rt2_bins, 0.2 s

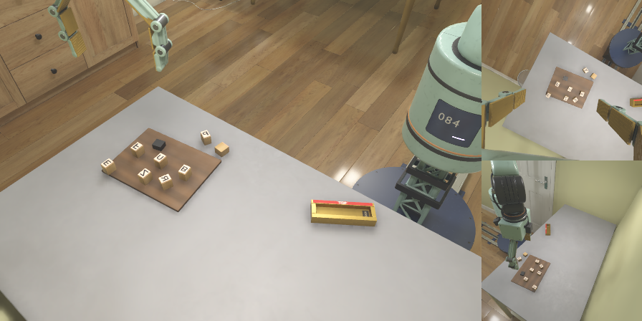R 744 -573 290, 0 0 -100, -36 93 0, 174. Base. Camera 1120 47 730, -52 -43 -74, -62 78 -2

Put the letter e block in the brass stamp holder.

0 136 124 112 128 128 147 61 128 128 128
